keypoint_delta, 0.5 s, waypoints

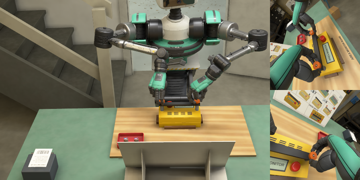R 68 1020 1542, 2 100 -1, -32 0 -95, 18, tips 15 30 124, 23 63 125, 6 62 125, -10 43 56, -22 42 51. L 238 1019 1529, 1 100 0, 99 -1 14, 18, tips 16 -31 124, 24 -64 125, 7 -64 125, -10 -43 56, -22 -41 51. Base. Camera 1151, -3 53 85, 100 6 0

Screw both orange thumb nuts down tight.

R501501501510500472490500530t503525490i498486495m500489495r500499500l500500500 L503500500474500478517499523t499476491i498515495m499514494r500500500l501500500 B500500500
